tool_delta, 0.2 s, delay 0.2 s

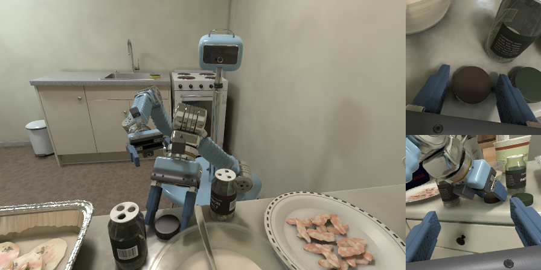R -115 277 476, 51 0 -86, -86 0 -51, 94. L -60 321 295, -15 70 -70, -98 1 21, 62. Camera 1251, 1 41 91, 100 -3 0

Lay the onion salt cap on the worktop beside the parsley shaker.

R500500500 L517516459499500499500
